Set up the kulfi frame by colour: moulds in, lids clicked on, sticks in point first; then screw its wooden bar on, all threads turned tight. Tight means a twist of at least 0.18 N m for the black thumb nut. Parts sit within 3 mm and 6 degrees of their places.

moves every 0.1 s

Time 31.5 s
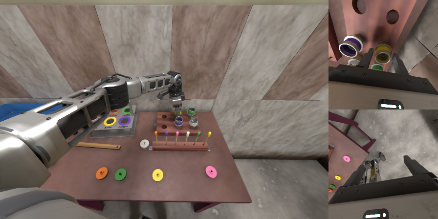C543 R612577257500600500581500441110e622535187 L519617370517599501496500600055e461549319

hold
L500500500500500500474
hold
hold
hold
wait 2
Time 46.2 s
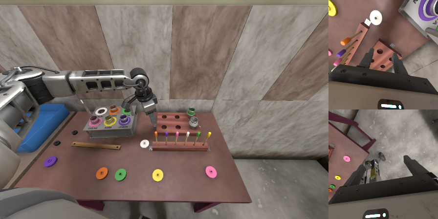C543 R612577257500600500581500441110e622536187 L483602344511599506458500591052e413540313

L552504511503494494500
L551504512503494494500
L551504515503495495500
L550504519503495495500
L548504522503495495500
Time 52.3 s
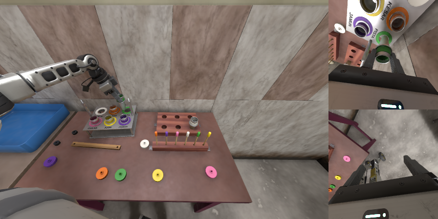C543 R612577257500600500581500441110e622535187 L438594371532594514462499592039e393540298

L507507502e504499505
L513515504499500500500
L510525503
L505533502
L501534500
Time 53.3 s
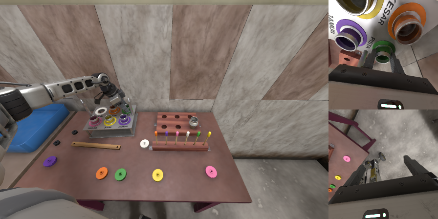C543 R612576257500600500581500441110e622535187 L443614373532594513462500592039e397546301

hold
L500501499500500500512
hold
hold
hold
L500498500
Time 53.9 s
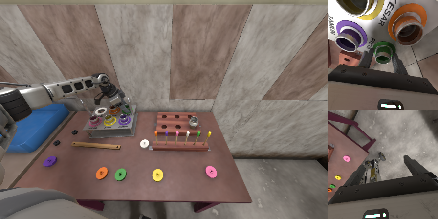C543 R612576257500600500581500441110e622535187 L443614372532594513462500592051e397546301

L500488500
L500475501
L500460501
L500451500
L503448500
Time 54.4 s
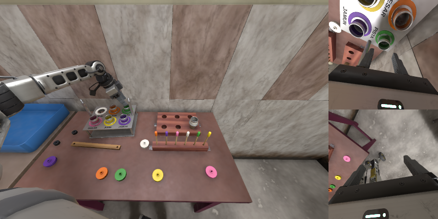C543 R612576257500600500581500441110e622535187 L443598373532594513462500592051e395541300

L508449501499501501500
L518454504499501502500
L530462506499502503500e520484518
L541477504499502504500
L549491500498502504500
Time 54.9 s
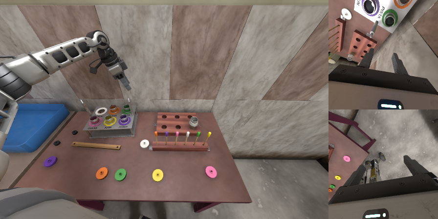C543 R612577257500600500581500441110e622535187 L456576375528595511464500593051e403534307

L551502496498502505500
L551508493498503505503
L550511490498503504500
L549513488499503504500
L549514488499503505500
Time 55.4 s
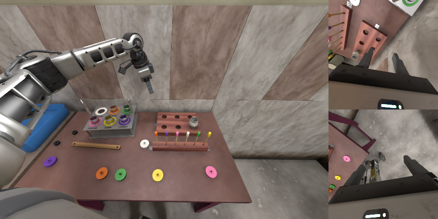C543 R612577257500600500581500441110e622535187 L481579371520598507468500595054e421534317

L549514488499502505500
L549515487498502505500
L548516486498503505500
L547517485499503504500
L545520484499502504500
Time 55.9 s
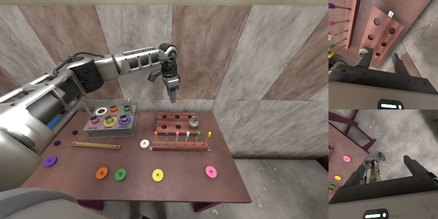C543 R612577257500600500581500441110e622535187 L511589363510599502474500597054e445536321

L544523483499502504500
L543525482499502504500
L540526480500502504500
L537526480500502504500
L530522483500502503500
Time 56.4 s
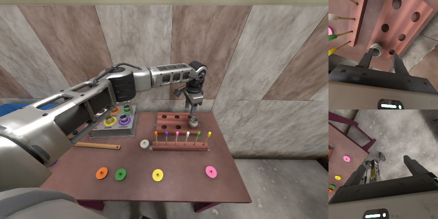C543 R612577257500600500581500441110e622535187 L532601354503600501477500597054e470542317

L522517487499502502500
L511509494
hold
hold
L500500500
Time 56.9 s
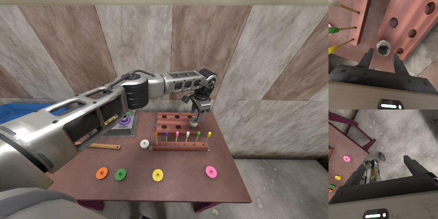C543 R612577257500600500581500441110e622535187 L540607349500600500479500598054e478544314

hold
hold
hold
L500510500
L500520501501499500500
L500522501
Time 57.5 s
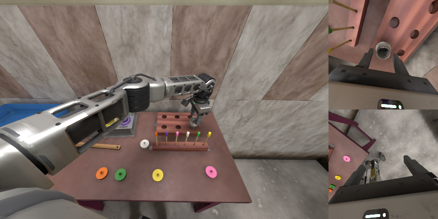C543 R612577257500600500581500441110e622535187 L540613350500600500478500598054e478546313

L500519500
L500511500
hold
L500500500
L500500500500500500474
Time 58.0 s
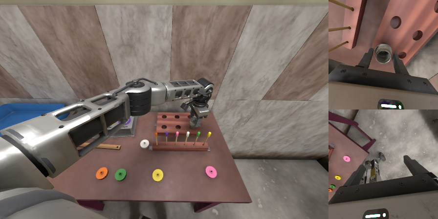C543 R612577257500600500581500441110e622535187 L540617350500600500478500598054e479549312

hold
hold
hold
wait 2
L500489500
L498476500
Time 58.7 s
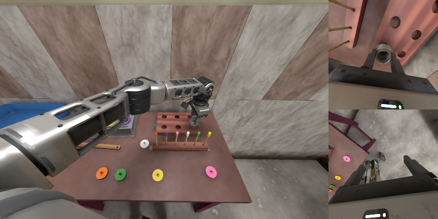C543 R612577257500600500581500441110e622535187 L540613350500600501478499598039e479548313

L490465500
L481461500
L467469501
L455481501
L450487501
